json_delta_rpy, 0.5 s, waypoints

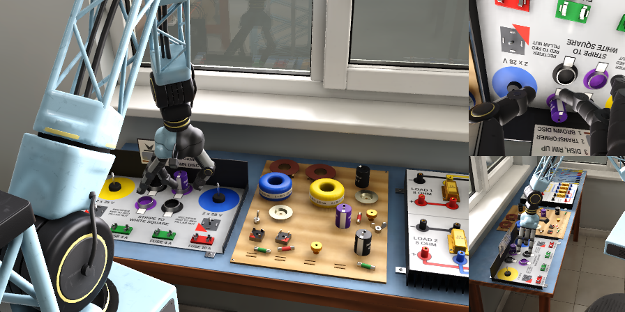R 621 186 73, 12 6 -99, -39 92 1, 37, tips 0 -30 175, 30 105 172, 0 30 177, -30 105 172. Base. Camera -293 -512 841, 73 44 -52, 49 -87 -4

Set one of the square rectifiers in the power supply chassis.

{"arm": {"position": {"x": -32.6, "y": -200.7, "z": 15.7}, "rotation": {"roll": -3.7, "pitch": 6.5, "yaw": -13.5}, "grip": 0.28, "thumb": {"thumb_x": 0.0, "thumb_y": -4.2, "thumb_z": 1.4}, "index": {"index_x": 0.0, "index_y": 19.5, "index_z": -14.3}, "middle": {"middle_x": 0.0, "middle_y": 2.0, "middle_z": 1.0}, "ring": {"ring_x": 0.0, "ring_y": 19.5, "ring_z": -14.3}}, "base": {"forward": 0.1, "left": 0.0, "turn_left": 0.0}}
